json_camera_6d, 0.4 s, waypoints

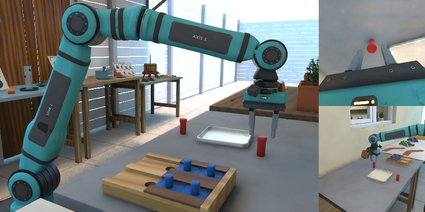R 303 77 799, 0 98 20, -87 -10 48, 48. Camera 304, 0 -98 -19
{"arm": {"position": [0.303, 0.077, 0.799], "rotation": [-0.487, 0.169, -0.857, -0.873, -0.097, 0.478], "gripper": 0.048}}

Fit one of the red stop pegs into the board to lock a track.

{"arm": {"position": [0.303, 0.096, 0.803], "rotation": [-0.488, 0.170, -0.856, -0.873, -0.095, 0.478], "gripper": 0.048}}
